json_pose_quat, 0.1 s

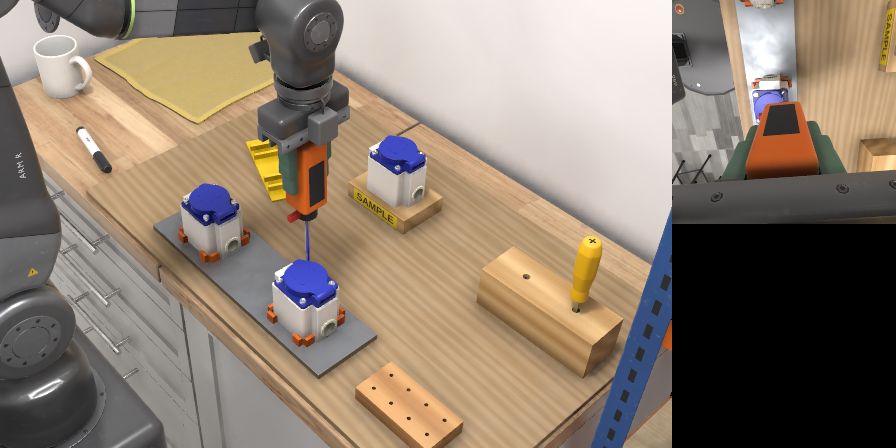R 442 -84 254, 0 -1 -100, 100 3 0, 42. Base. Camera -133 -793 991, 49 56 -67, 75 -66 1
{"arm": {"position": [0.442, -0.084, 0.254], "rotation": [0.004, 0.695, 0.719, -0.002], "gripper": 0.042}, "base": [0.000, 0.000, 0.000]}

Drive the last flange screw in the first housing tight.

{"arm": {"position": [0.441, -0.084, 0.248], "rotation": [0.002, 0.701, 0.713, 0.001], "gripper": 0.032}}
